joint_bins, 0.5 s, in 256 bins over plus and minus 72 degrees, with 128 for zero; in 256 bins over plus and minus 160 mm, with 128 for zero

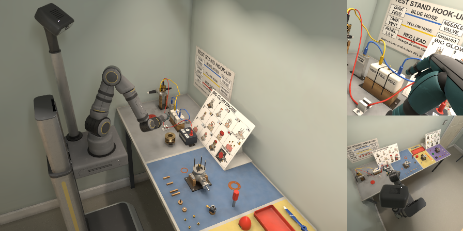R joints -35 21 -52 143 -58 -68 59, 442 58 137, 29 55 -78, 89 15 44, 60, tips 13 -11 103, 13 86 105, 5 37 62. Torso joints 575. Base. Camera -76 -1192 1108, 35 75 -57, 91 -41 2

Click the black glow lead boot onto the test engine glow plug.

129 129 128 128 128 126 128 189 128 128 128 128 128 128 128 128 128 128 128 128 128
